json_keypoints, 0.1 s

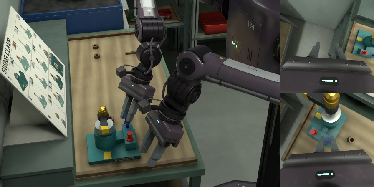R 504 -47 102, 45 18 -88, 38 -93 0, 16. L 537 228 188, 46 0 -89, 0 -100 0, 45. Base. Camera 832 1047 1010, -26 -77 -58, -94 35 -3
{"right": {"points": [450.5, -69.1, 207.6, 497.0, -30.4, 102.4, 510.8, -64.1, 102.4]}, "left": {"points": [480.9, 228.5, 294.0, 536.8, 195.7, 187.8, 536.6, 261.0, 187.7]}, "base": [0.0, 0.0, 0.000]}

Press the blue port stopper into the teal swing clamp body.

{"right": {"points": [450.2, -69.0, 201.9, 499.8, -37.7, 96.7, 507.5, -56.7, 96.7]}, "left": {"points": [480.9, 228.4, 294.0, 536.7, 195.7, 187.8, 536.5, 261.0, 187.7]}}
